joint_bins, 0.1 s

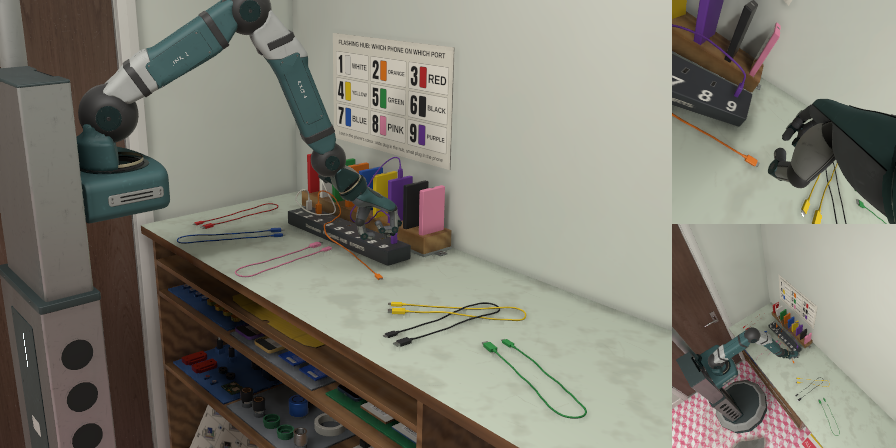R joints 22 50 109 -18 1, 591 -197 95, 3 -1 -100, 92 -38 3, 8, tips 18 31 107, 18 63 108, 6 44 74. Torso joints 741. Base. Camera -550 -1573 732, 56 76 -32, 80 -60 -1

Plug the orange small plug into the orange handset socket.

129 136 123 125 127 20 128 128 128 128 128 128 128 128 128 128 128 128 128
